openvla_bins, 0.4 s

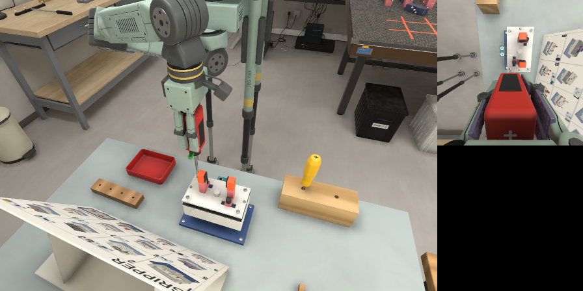R -56 -23 564, 2 72 69, -33 66 -68, 41. Base. Camera 631, -2 -72 -70

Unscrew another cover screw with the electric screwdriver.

159 128 117 128 128 128 68 128 128 128
